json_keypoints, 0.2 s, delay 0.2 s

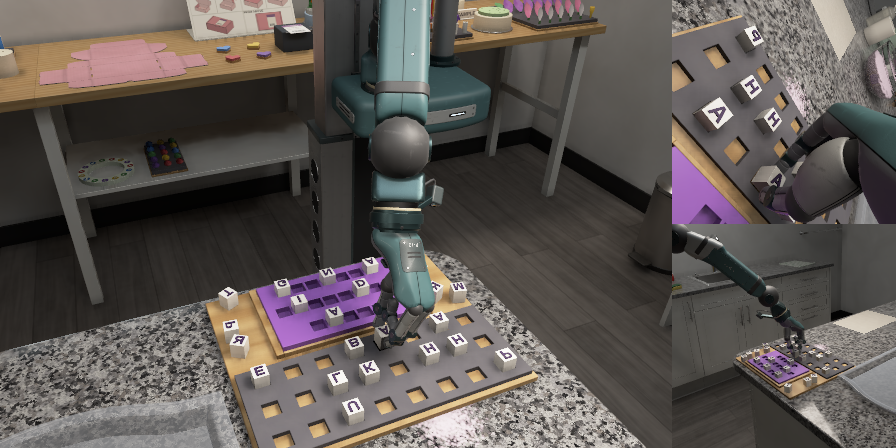R 637 -250 40, -15 -30 -94, 98 7 -17, 7, tips 15 31 124, 15 61 126, 6 44 71. Base. Camera 1143 -484 561, -80 26 -54, 31 95 0
{"arm": {"points": [654.5, -213.6, 152.9, 623.8, -251.1, 42.3, 650.3, -249.2, 37.6], "thumb": [15.2, 30.8, 124.2], "index": [15.5, 61.4, 125.8], "middle": [6.4, 44.0, 71.4]}, "base": [0.0, 0.0, 0.000]}

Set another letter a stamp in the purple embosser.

{"arm": {"points": [631.7, -215.0, 185.4, 608.8, -257.0, 74.9, 628.5, -255.4, 72.0], "thumb": [15.4, 36.5, 123.2], "index": [15.5, 57.1, 124.3], "middle": [6.3, 43.9, 70.2]}}
